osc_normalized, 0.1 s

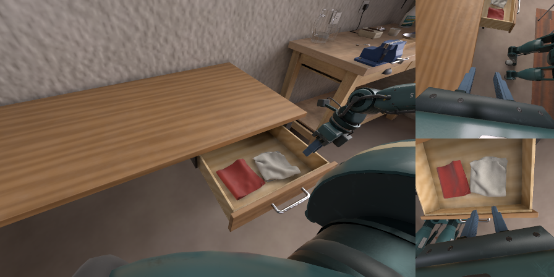R 301 -540 862, 21 18 -96, 7 -98 -16, 31. L 464 223 1086, 3 -56 -83, -99 7 -9, 41. Base. Head -29 43. Camera 102 -40 1303, 64 -35 -68, -48 -88 0

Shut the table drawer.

[-0.093, 0.052, -0.035, -0.021, -0.063, -0.026, 0.44, 0.000, 0.000, 0.000, 0.000, 0.000, 0.000, 0.25, 0.000, 0.000, 0.000, 0.000, 0.000]
